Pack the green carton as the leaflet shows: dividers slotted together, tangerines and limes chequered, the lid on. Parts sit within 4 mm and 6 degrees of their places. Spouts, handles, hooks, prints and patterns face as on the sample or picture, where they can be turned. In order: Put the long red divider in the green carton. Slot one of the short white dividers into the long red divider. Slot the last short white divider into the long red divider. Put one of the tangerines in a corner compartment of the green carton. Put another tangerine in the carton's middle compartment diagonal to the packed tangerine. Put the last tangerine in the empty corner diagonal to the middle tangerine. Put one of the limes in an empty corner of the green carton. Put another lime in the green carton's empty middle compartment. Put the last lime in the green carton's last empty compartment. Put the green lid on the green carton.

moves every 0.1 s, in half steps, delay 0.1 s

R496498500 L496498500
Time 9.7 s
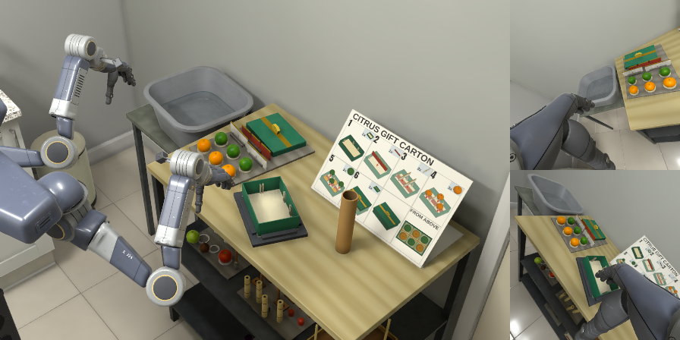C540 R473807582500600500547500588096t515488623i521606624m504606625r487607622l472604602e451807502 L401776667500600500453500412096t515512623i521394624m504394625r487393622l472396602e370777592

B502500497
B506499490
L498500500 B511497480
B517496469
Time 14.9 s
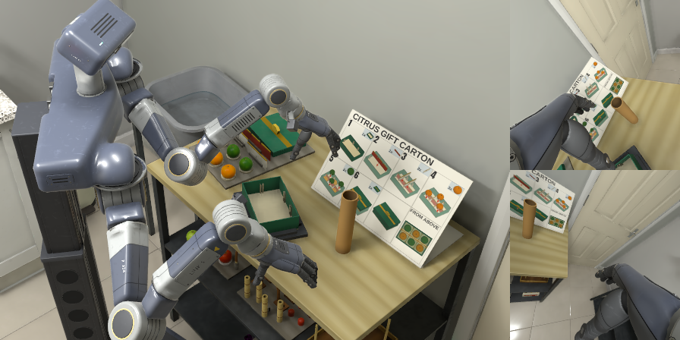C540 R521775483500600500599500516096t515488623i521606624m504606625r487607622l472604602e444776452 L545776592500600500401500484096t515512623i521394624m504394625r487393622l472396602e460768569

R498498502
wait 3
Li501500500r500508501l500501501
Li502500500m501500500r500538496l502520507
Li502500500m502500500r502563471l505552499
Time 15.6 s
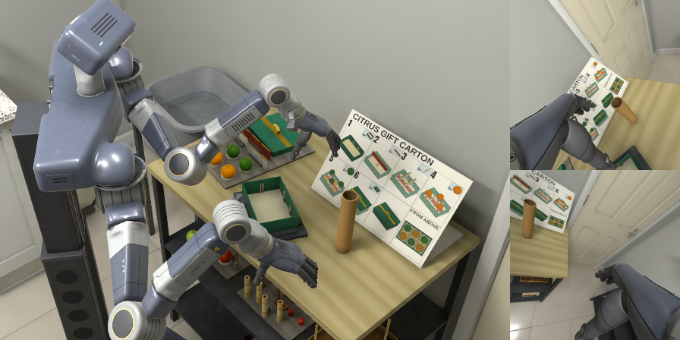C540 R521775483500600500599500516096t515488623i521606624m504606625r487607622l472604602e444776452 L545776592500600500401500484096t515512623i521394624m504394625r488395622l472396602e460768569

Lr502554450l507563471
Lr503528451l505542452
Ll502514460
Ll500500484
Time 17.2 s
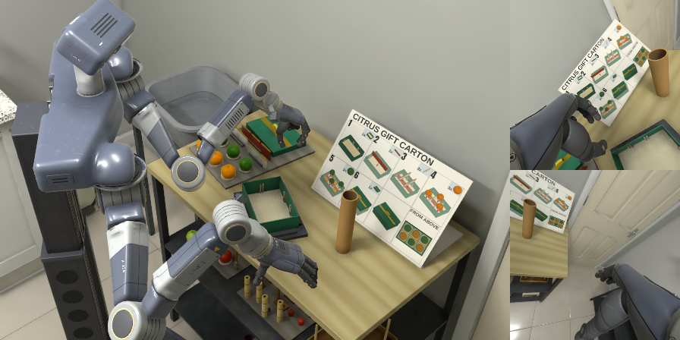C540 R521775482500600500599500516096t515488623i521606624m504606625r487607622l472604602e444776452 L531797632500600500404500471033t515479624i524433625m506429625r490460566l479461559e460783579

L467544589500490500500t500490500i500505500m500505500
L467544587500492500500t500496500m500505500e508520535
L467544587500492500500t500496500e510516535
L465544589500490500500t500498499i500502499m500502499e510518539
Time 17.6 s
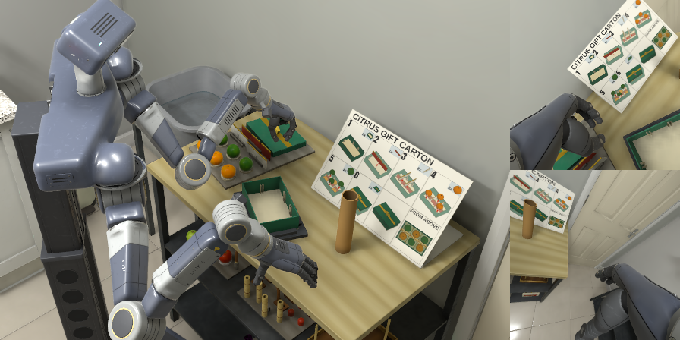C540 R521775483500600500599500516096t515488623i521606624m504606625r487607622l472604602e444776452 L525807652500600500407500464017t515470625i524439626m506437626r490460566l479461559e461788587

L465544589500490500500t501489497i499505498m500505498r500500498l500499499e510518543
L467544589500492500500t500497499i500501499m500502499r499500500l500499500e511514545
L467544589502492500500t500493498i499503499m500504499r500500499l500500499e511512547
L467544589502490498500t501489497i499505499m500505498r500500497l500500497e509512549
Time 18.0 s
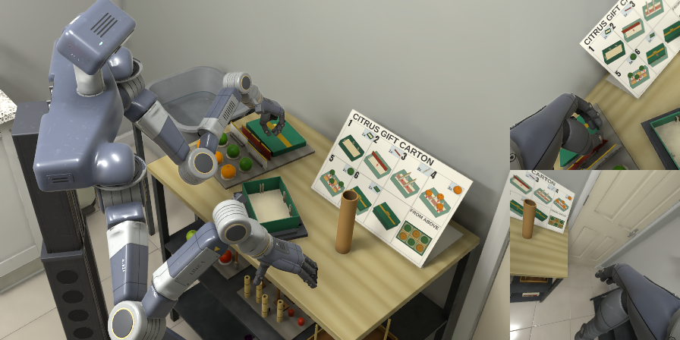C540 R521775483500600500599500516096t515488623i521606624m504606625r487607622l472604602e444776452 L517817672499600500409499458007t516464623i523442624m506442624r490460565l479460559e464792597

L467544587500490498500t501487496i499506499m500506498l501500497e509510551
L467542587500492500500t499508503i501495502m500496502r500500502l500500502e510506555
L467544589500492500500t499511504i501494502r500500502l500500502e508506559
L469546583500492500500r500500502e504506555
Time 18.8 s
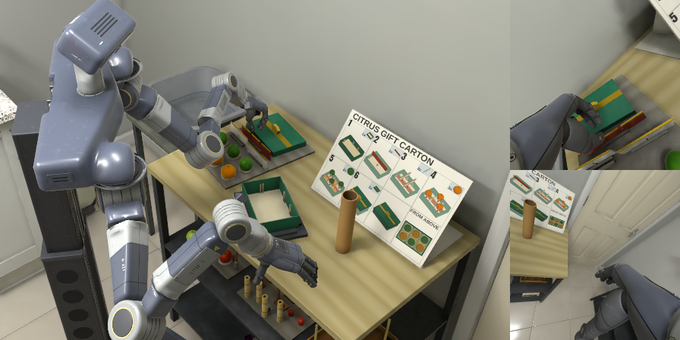C540 R521775483500600500599500516096t515488623i521606624m504606625r487607622l472604602e444776452 L506839705500600500415500447012t515467625i524440626m506440625r490460566l479461560e467795620

L498518502e494506497
L498502500e498500498
hold
hold
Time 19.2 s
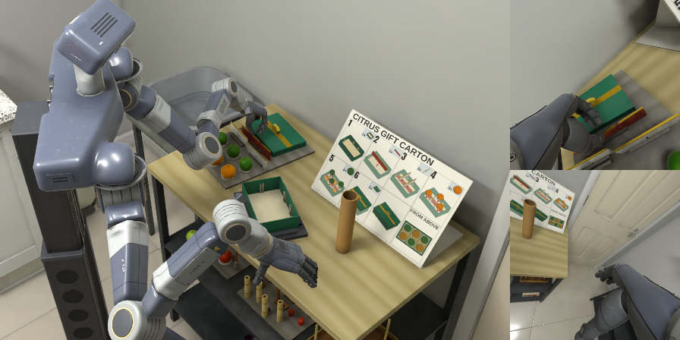C540 R521775483500600500599500516096t515488623i521606624m504606625r487607622l472604602e444776452 L506843706500600500416500446012t515467624i524440626m506440625r490460566l479461560e465797620

hold
hold
L496498502
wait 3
L498518500
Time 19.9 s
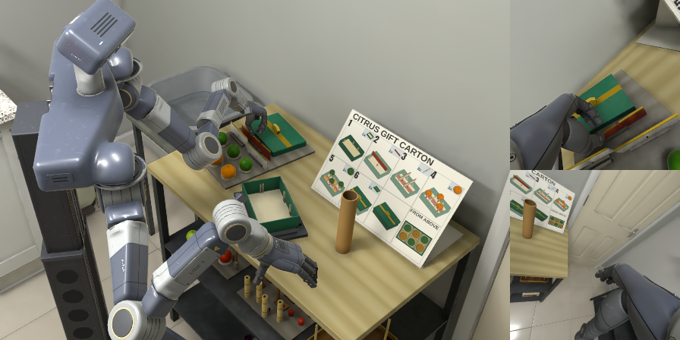C540 R521775483500600500599500516096t515488623i521606624m504606625r487607622l472604602e444776452 L505843706500600500416500446012t515467624i524440626m506440625r490460566l479461560e465797620

L500534498
L500536498
L498528500
L496516500
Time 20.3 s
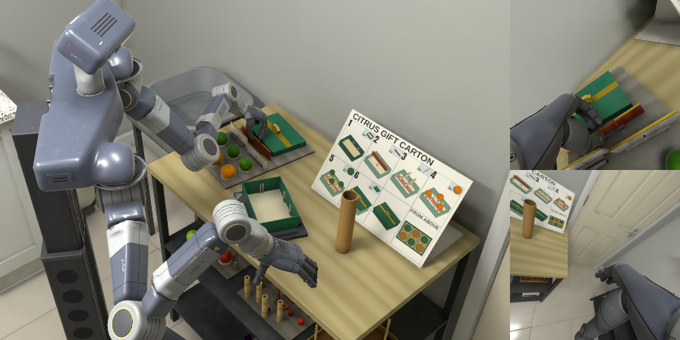C540 R521775483500600500599500516096t515488623i521606624m504606625r487607622l472604602e444776452 L506848705500600500416500446012t515467624i524440626m506440625r490460566l479461560e463798620

hold
hold
hold
Lt500495500i500505500m500504500
Li500506500m500505500
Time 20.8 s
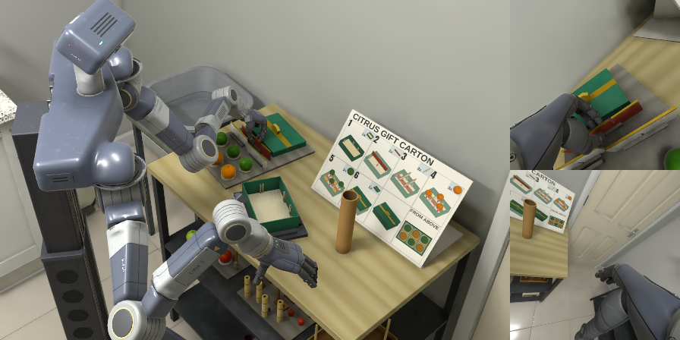C540 R521775483500600500599500516096t515488623i521606624m504606625r487607622l472604602e444776452 L505851705500600500416500446012t515467624i524440626m506440625r490460566l479461560e463799620

Lt500495500i500506500m500505500
Lt500495500i500506500m500505500
Lt500495500i500505500m500505500
Lt500498499i500502499m500501499
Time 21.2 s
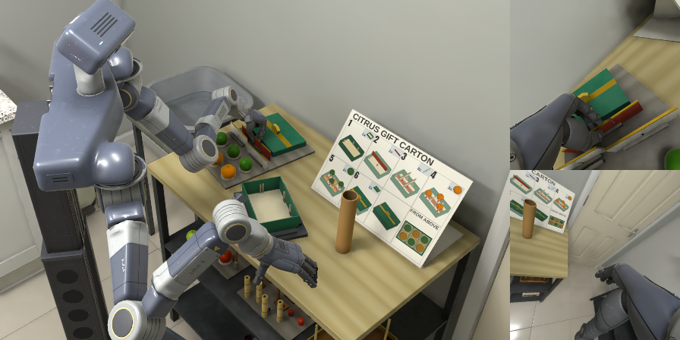C540 R521775483500600500599500516096t515488623i521606624m504606625r487607622l472604602e444776452 L505850705500600500416500446002t515462625i524446626m506445626r490460566l479461560e463799620

L498496502t501494497i499503498m500502498r500500499l500500499
L498478502t501489495i498505497m500503497r500500497l501500497
L498454500t501486495i499504498m500504498e517486496
L498426496i499503498r500500497e523478494
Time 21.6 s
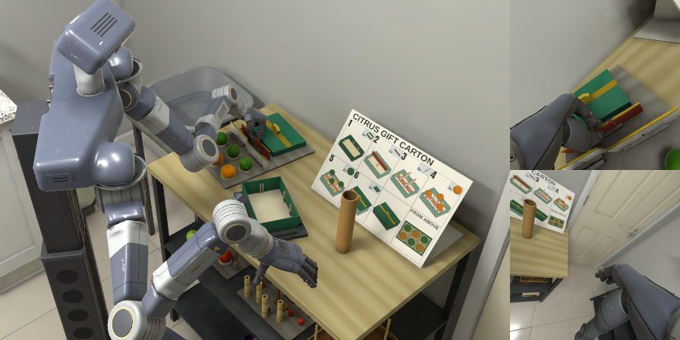C540 R521775483500600500599500516096t515488623i521606624m504606625r487607622l472604602e444776452 L505848705500600500416500446000t515462624i523449626m506447624r490460565l479461559e463799620

L499410488502502500500t502487496i500502498r500500497l501500498e523476492
L504420458502506500500t503488496i499501498l501500498e511486471
L508444424502510500500r500500497l500500498e493500447
L512470405502512500500i499503498r500500497l500500498e475512429
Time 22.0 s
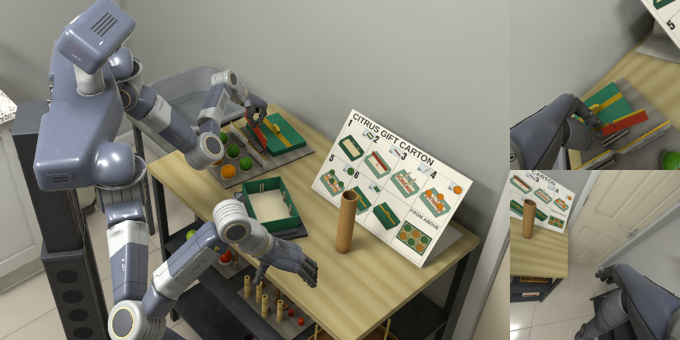C540 R521775483500600500599500516096t515488623i521606624m504606625r487607622l472604602e444776452 L506831701500600501415501447000t514461624i524449626m506446625r490460561l479461556e467795616

L513492395500510500500e460520424
L511502393500510500500t501490497i499507498r500499498l500499498e449520424
L511502393502510500500e443516428
L513502395502510500500e440514434
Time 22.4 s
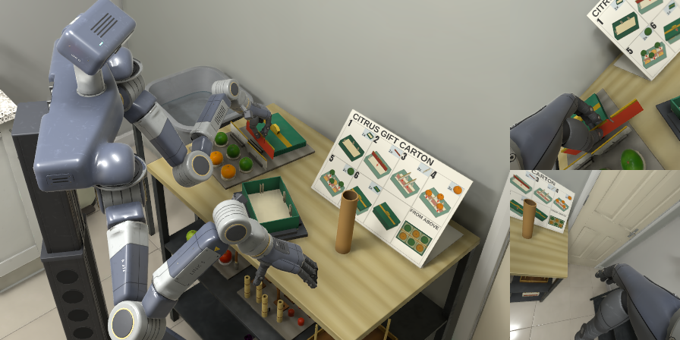C540 R521775482500600500599500516096t515488623i521606624m504606625r487607622l472604602e444776452 L509828678501600503411502454000t516460624i524446626m506446625r491460558l479460553e458799599

L513502395500512500500m500505497r499499499l500499499e440510442
L511502393500512500500e437506445
L513502393502510498500e439502450
L513502395502510498500r500499499l500499499e440498454
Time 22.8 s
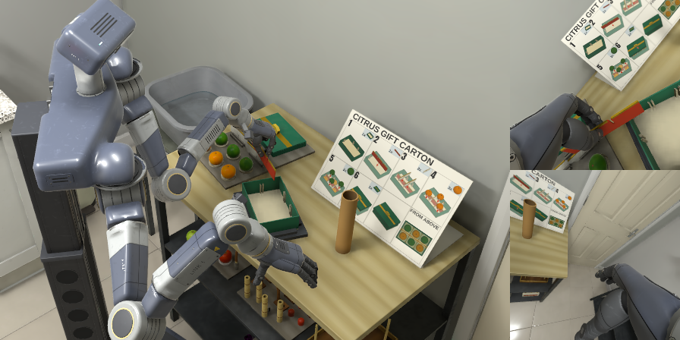C540 R521775482500600500599500516096t515488623i521606624m504606625r487607622l472604602e444776452 L512828657501600504408503461000t515460624i524447626m507447625r490459557l478459552e444801585

L511500395500510500500
L512500403500510500500
L511504417500508500500
L506512436500508500500
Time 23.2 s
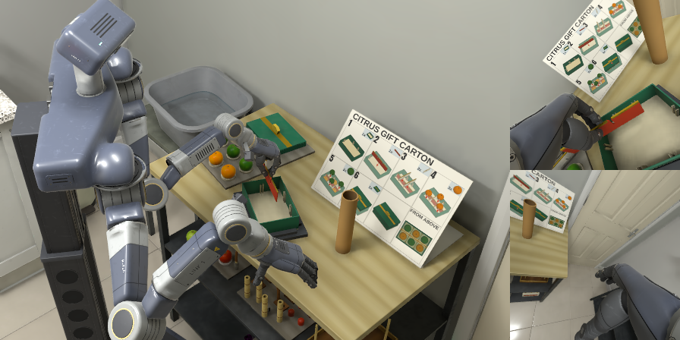C540 R521775482500600500599500516096t515488623i521606624m504606625r487607622l472604602e444776452 L515828631502600506405504469000t515460624i524447626m507447624r490458556l478458551e431801577

L502518458500506500500
L500514480
Le499496494
hold
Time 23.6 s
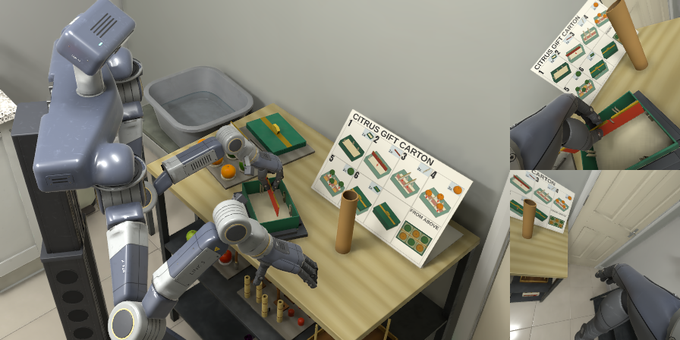C540 R521775483500600500599500516096t515488623i521606624m504606625r487607622l472604602e444776452 L517831620502600506404504473000t515460624i524447626m507447624r490458556l478458551e425801575

hold
hold
hold
L498504502498498496500
L496510502499498492500
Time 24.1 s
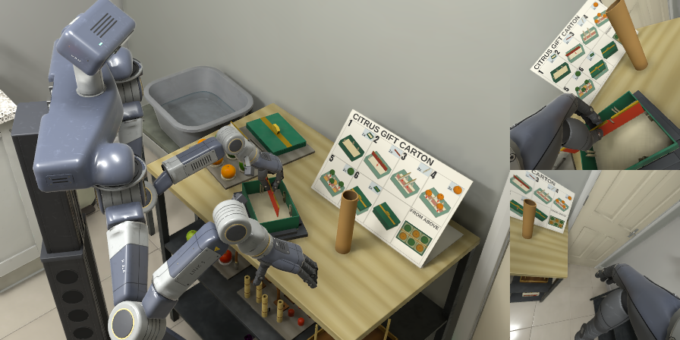C540 R521775483500600500599500516096t515488623i521606624m504606625r487607622l472604602e444776452 L517831620502600506404504473000t515460624i524447626m507447624r490458556l478458551e425800574

L496514502
L498512504
L498510500498500498500
L498506498
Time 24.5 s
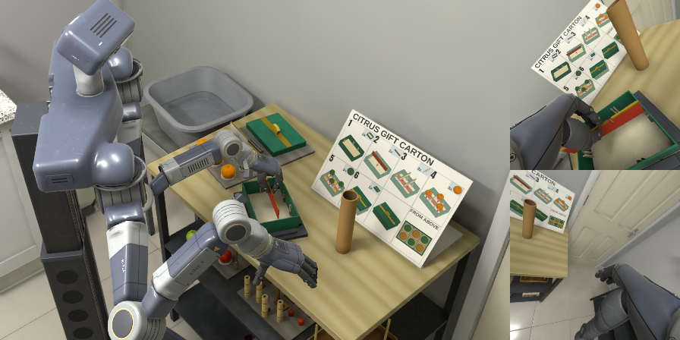C540 R521775483500600500599500516096t515488623i521606624m504606625r487607622l472604602e444776452 L517834620506600506404507472000t515460624i524447626m507447624r490458556l478458551e422802576

L498506500496500500500
L498506504494500499500
L495506508494500497500
L495508508494500497500
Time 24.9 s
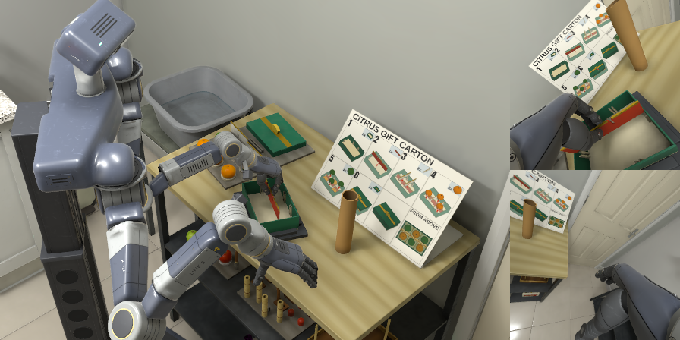C540 R521775482500600500599500516096t515488623i521606624m504606625r487607622l472604602e444776452 L517836620507600503404507472000t515460624i524447626m507447624r490458556l478458551e422803576

L498510504
L498514502
L498520502
L498520502
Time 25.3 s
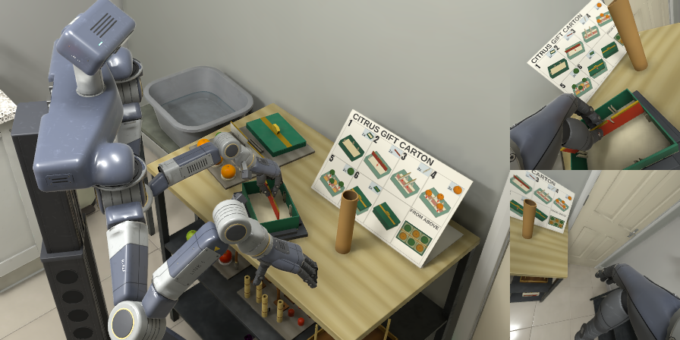C540 R521775483500600500599500516096t515488623i521606624m504606625r487607622l472604602e444776452 L517838620508600500404508471000t515460624i524447626m507447624r490458556l478458551e421804578

L498512502
hold
hold
Lt502490497r500499499
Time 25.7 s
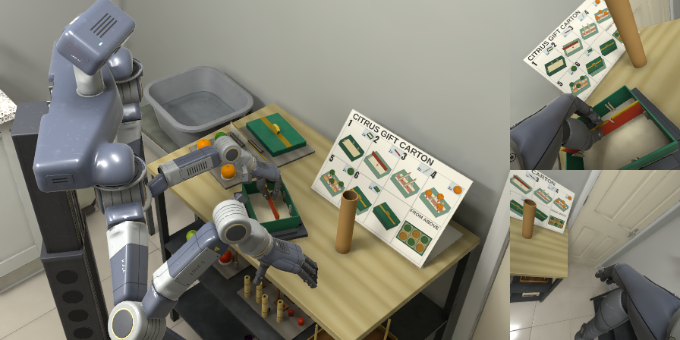C540 R521775483500600500599500516096t515488623i521606624m504606625r487607622l472604602e444776452 L517841621508600500405508471000t515460624i524447626m507447624r490458556l478458551e420804579

Lt503488496i498507497m499506497r500499500
L496506500t503481492i497510495m498510495
L496514500500500498500t503479491i497511495
L496522502i497512495m499511495
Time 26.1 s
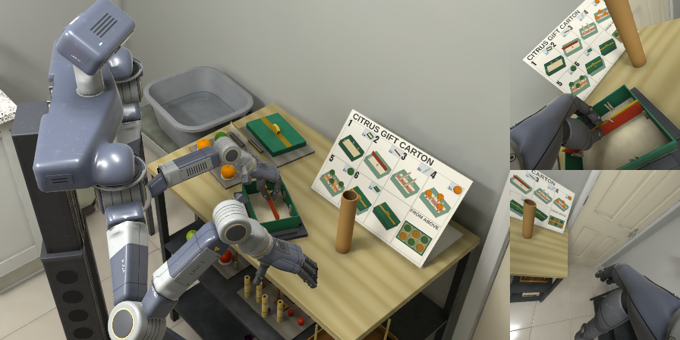C540 R521775482500600500599500516096t515488623i521606624m504606625r487607622l472604602e444776452 L517842620508600500404508471000t516460624i524447626m506447624r490457556l478458551e420805579

L498528502
L498528502
L498522502
L498510502
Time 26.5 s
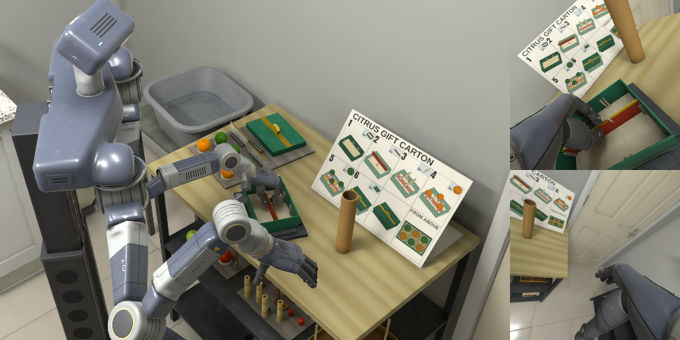C540 R521775483500600500599500516096t515488623i521606624m504606625r487607622l472604602e444776452 L517848620509600501405508471000t515460624i524447626m506447625r490457556l478458551e418806580

hold
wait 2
Lt501489496i499506498m500505497
Lt500499500i500500501m500501500
Lt500501500i500498500m500499500
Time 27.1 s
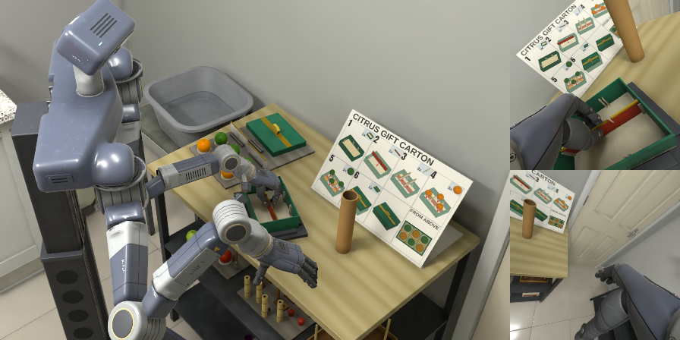C540 R521775482500600500599500516096t515488623i521606624m504606625r487607622l472604602e444776452 L517849620509600501405509471000t515460624i524447626m506447625r490457556l478458551e417806581

Lt500503500i500496500m500497500
Lt500504499i499498498m500496499
Lt500506500i500493498m500494500r500501502l500501501
Li500490499r500500504l500500503
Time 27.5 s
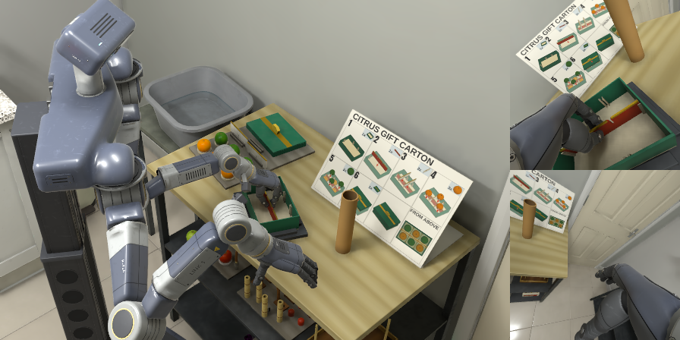C540 R521775483500600500599500516096t515488623i521606624m504606625r487607622l472604602e445776452 L517849620509600501405508471004t515464624i523446626m506443624r490457556l478458551e417806581

Lt500503501i501494500r500501504l500501503
Ll501502506
Lr500503504
L498492502r500502504l500500503
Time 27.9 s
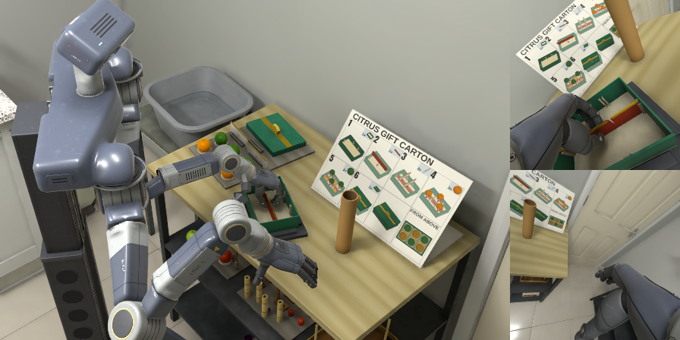C540 R521775483500600500599500516096t515488623i521606624m504606625r487607622l472604602e444776452 L517849620509600501405508471014t515468625i524439625m506440625r490458561l478460556e417806581

L498480502r500501504l500500502
L498458504r500500502e514488485
L495434506r500500502
L493432527500496502500
